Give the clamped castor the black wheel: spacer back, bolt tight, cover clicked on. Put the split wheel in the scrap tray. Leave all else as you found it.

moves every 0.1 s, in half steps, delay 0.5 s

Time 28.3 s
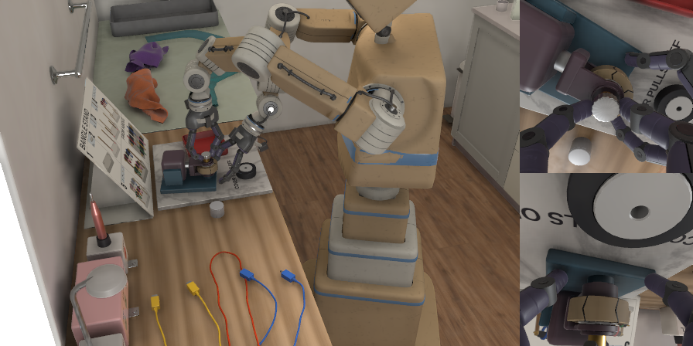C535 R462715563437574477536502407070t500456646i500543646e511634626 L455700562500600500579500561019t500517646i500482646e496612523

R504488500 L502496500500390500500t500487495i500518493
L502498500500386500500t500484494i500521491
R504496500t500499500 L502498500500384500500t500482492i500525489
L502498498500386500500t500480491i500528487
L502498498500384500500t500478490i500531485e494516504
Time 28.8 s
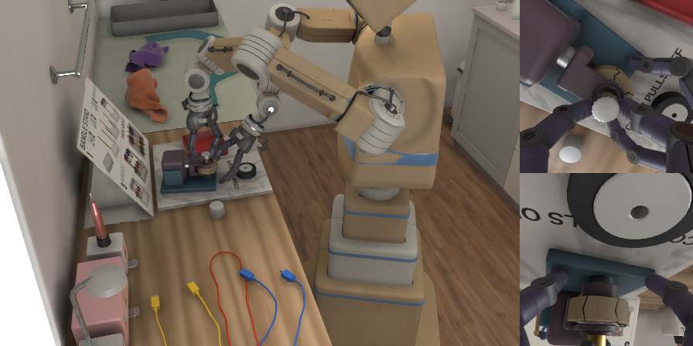C535 R462715563437574477537501407070t500456646i500543646e511634626 L455700562500600500564500577019t500518646i500482646e495614523

L504498498500384500500t500476488i500533482e498508508
L504498498500386500500i500533483e500504508
L504498498500386500500t500477489i500532484e502500510
L504496498500384500500
L504496498500384500500e500504506
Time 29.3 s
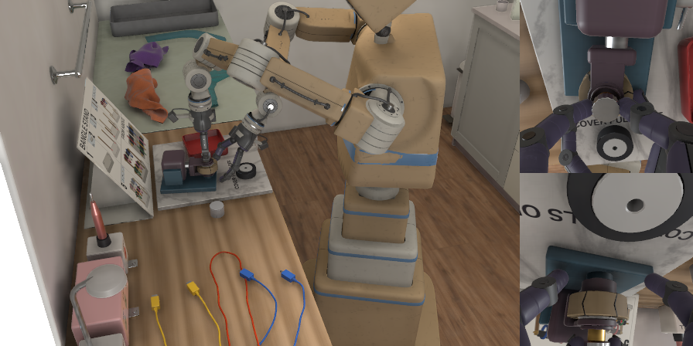C535 R462714563438574476537500407070t500457646i500543646e511633627 L455700562500600501466499594019t500517646i500482646e492619522

L504498498500386500500e500504508
L504496498500386500500e502500508
L504498500500386500500e502502506
L506498500500386500500e500504506
L506496500500384500500e500504506
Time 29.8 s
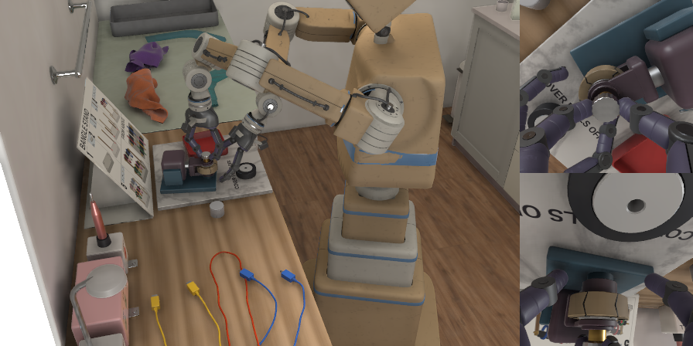C535 R462714563438574476537500407070t500456646i500543646e511633627 L455700562500600500402499518018t500517646i500482646e492619522

L506498500502384498500e498508506
L506496500500384500500e502502506
L506496500500386500500e502502506
L506498500500386500500e500504506
L504498500502386500500e498506506
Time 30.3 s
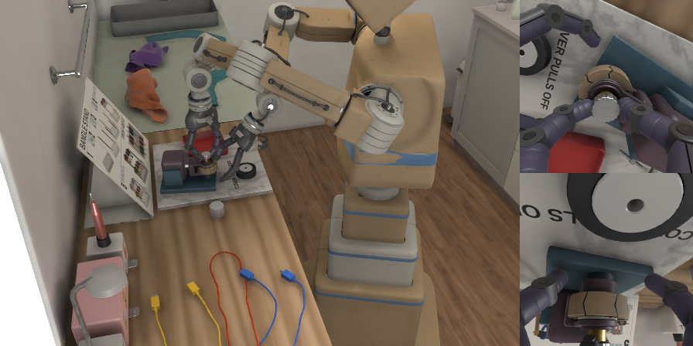C535 R462714563438574476537500407070t500456646i500543646e511633627 L455700562499600500434500425018t500517646i500482646e492618522

L504498502502386500500e500504506
L504496502500386500500e502502506
L504496502500384500500
L504498502500384500500e496514506
L504498500502386500500e496512504
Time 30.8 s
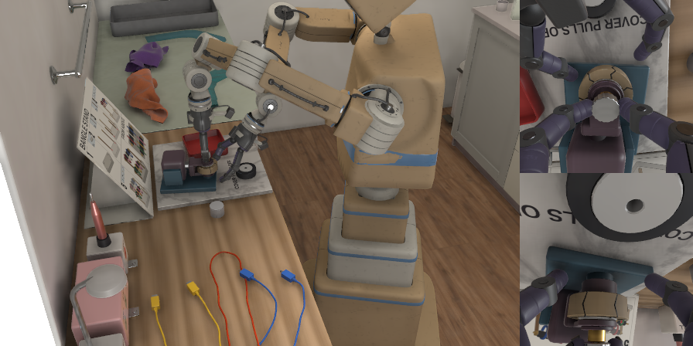C535 R462714563438574476537500407070t500456646i500543646e511633627 L455700562499600500532500405018t500517646i500482646e492618522

L504496500502392500500
L504496500500432500500
L502498500500474500500
Lt500480491i500528487
Lt500483493i500523490
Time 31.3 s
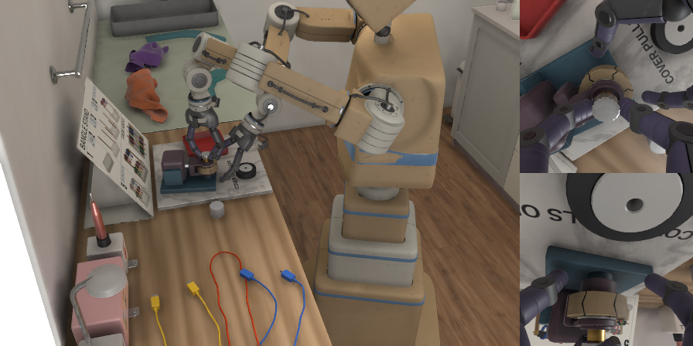C535 R462714563438574476537500407070t500456646i500543646e511633627 L455700562500600500598500480018t500517646i500482646e492620522

Lt500481492i500526488
Lt500479490i500530485
R502496502 Lt500477489i500531484
R504494502
Lt500478489
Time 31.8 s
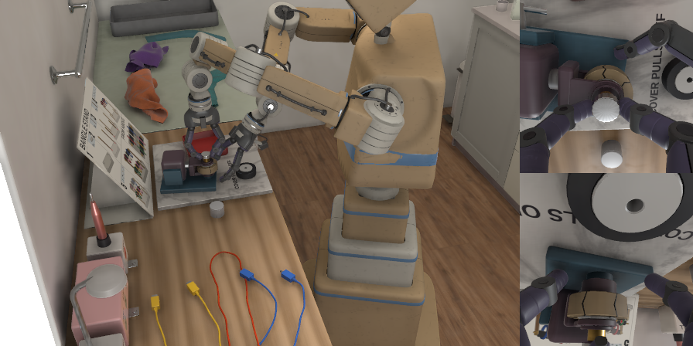C535 R462714563438574476537500407070t500456646i500543646e511633627 L455700562500600500598500521018t500517646i500482646e491621522

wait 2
Lt500488496i500516494
Lt500500501i500501500
Lt500502500i500498500
L504498500t500504500i500496500
Lt500503499i500496500
hold
Lt500502500
hold
L504496500500524500500i500499500
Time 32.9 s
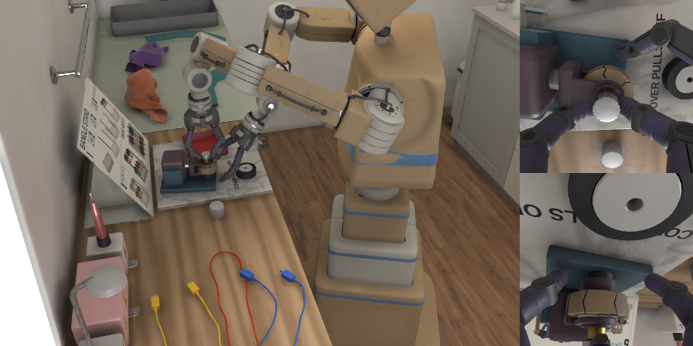C535 R463714563438574476537500407070t500456646i500543646e511633627 L455700562500600500598500521023t500520646i500481646e491621522

L504496500500566500500t500501500
L504498500500600502500e508480508
L504498500500610502500
L504498500498612500500
R502498500 L504498500498610500500
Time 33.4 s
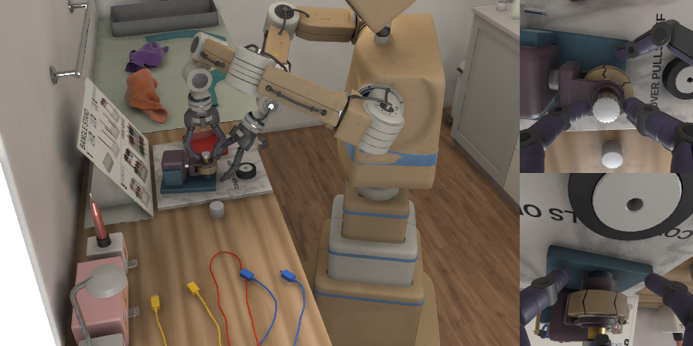C535 R463714563438574476537500407070t500456646i500543646e511633627 L455700562500600501599500515030t500523646i500477646e491621522

L504496500500612500500
L504496500500612500500
L502498498500608500500e502500504
L502498500500610500500
L502498500500610500500e498508504
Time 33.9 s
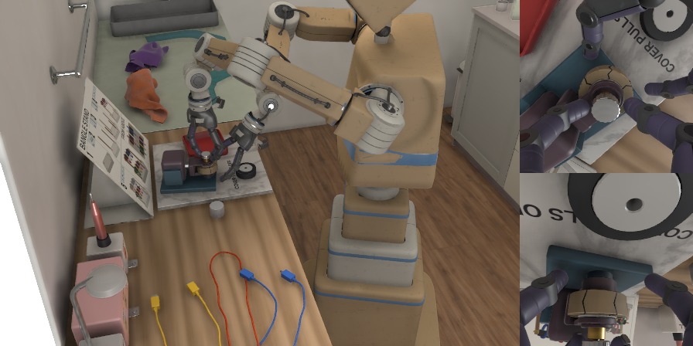C535 R463714563438574476537500407070t500456646i500543646e511633627 L455700562500600500569500428031t500524646i500477647e494616523

L504496500500614500500
L504498500500612500500e498506504
L504496500500612502500e498506504
L504498500500610502500
L502498500500610500500e500504506
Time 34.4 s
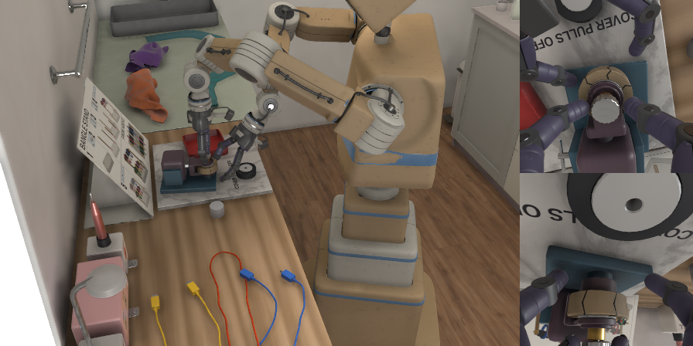C535 R463714563438574476537500407070t500456646i500543646e511633627 L455700562500600500477500403031t500524646i500477647e495614523

L504496500500612500500e498506508
L504498500500610500500e496510506
L502498500500612502500e498506506
L502498500500610502500e498506506
L504496500500610502500
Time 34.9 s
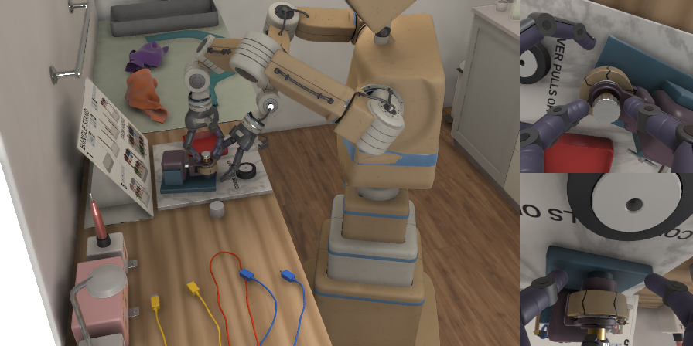C535 R463714563438574476537500407070t500456646i500543646e511633627 L455700562500600501405500469031t500524646i500477647e495613523

L504496500500612500500e500504506
L504498500498610500500e498510506
L504500500500612500500
L502498500500614502500e500502504
L502496500500612502500e498506504
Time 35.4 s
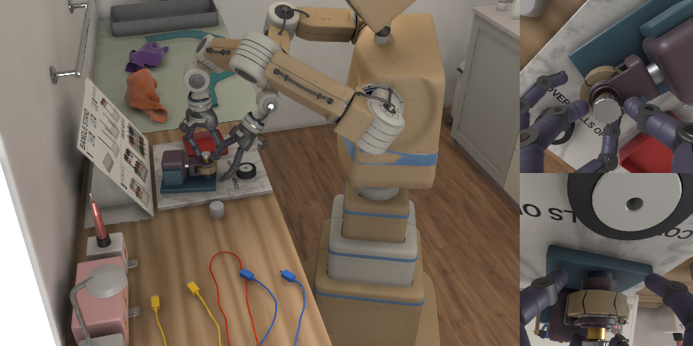C535 R463714563438574476537500407070t500456646i500543646e511633627 L455700562500600501423499564031t500524646i500477647e495613523

L504498500500610500500e498508506
L504496500500610500500
L504496500500610500500
L504496500500610500500
L502498500500610502500
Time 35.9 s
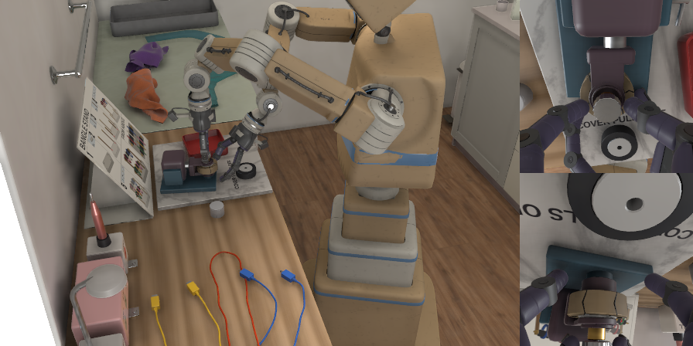C535 R463714563438574476537500407070t500456646i500543646e511633627 L455700562500600500513500599031t500524646i500477647e495614523

L502498500500610502500
L504498500500586500500
L504496500500544500500
L502498500500512500500
hold
